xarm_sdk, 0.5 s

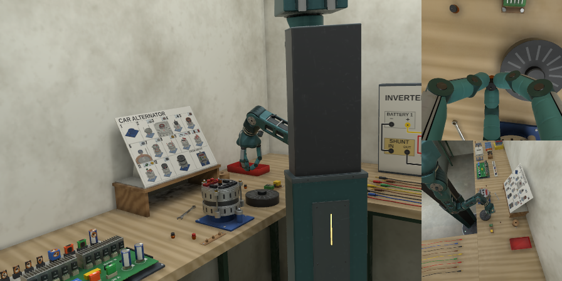R 296 182 133, 13 2 -99, -94 -32 -13, 7, tips 0 -12 152, 10 6 152, -11 6 152. Base. Camera -1363 408 552, 98 -5 -18, -6 -100 -6
arm.set_servo_cartesian([296.0, 181.6, 132.5, -172.5, -1.1, -71.5])
arm.set_gripper_position(43)
arm.move_thumb(0.0, -12.1, 151.9)
arm.move_index(9.8, 5.7, 151.6)
arm.move_middle(-10.9, 6.3, 152.2)
base.move(0.0, 0.0, 0.0)

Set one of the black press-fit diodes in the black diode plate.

arm.set_servo_cartesian([173.2, 239.6, 159.9, -176.9, -2.1, -43.5])
arm.set_gripper_position(0)
arm.move_thumb(0.0, -2.3, 146.9)
arm.move_index(-1.2, -0.3, 145.6)
arm.move_middle(2.1, -2.7, 144.2)
